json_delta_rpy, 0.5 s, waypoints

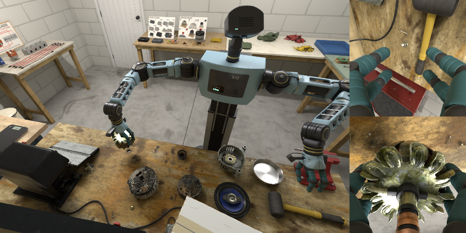R 484 -482 132, 0 -1 -100, -3 -100 1, 95, tips 20 -55 131, 19 55 132, -19 56 132, -19 -57 132. L 453 417 203, 48 24 -85, -83 -21 -52, 47, tips 19 32 131, 19 -31 131, -19 -31 131, -19 31 131. Base. Camera 932 42 885, -66 -29 -69, -38 93 -3

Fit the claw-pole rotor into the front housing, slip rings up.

{"right": {"position": {"x": -16.2, "y": 72.0, "z": 84.9}, "rotation": {"roll": 0.1, "pitch": 0.1, "yaw": 8.1}, "grip": 0.72, "thumb": {"thumb_x": -0.9, "thumb_y": 27.1, "thumb_z": 0.9}, "index": {"index_x": 0.0, "index_y": -40.3, "index_z": -1.3}, "middle": {"middle_x": 0.0, "middle_y": -42.9, "middle_z": -1.6}, "ring": {"ring_x": 0.0, "ring_y": 42.1, "ring_z": -1.1}}, "left": {"position": {"x": -0.6, "y": 0.8, "z": -0.6}, "rotation": {"roll": -0.2, "pitch": -0.1, "yaw": 0.0}, "index": {"index_x": 0.0, "index_y": 0.5, "index_z": 0.1}, "middle": {"middle_x": 0.0, "middle_y": -0.3, "middle_z": 0.0}, "ring": {"ring_x": 0.0, "ring_y": 0.0, "ring_z": 0.1}}, "base": {"forward": 0.0, "left": -0.1, "turn_left": 0.0}}
